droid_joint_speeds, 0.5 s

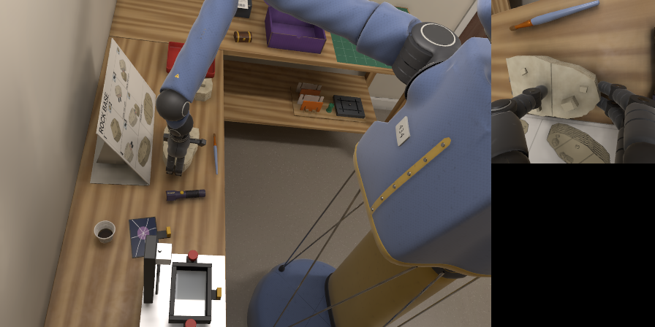R joints 87 42 -121 106 -74 -16 75, 646 -352 45, -4 -27 -96, 17 95 -27, 88, tips 0 -57 176, 15 54 179, -15 53 178. Torso joints 851. Base. Camera 722 578 1290, -20 -58 -79, -98 9 18

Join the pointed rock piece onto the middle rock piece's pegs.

[0.00, 0.00, 0.00, 0.00, 0.00, 0.00, 0.00, 0.40, 0.000, -0.065, 0.010, 0.000, 0.048, 0.003, 0.000, 0.051, 0.006, 0.000, 0.000, 0.000, 0.000]
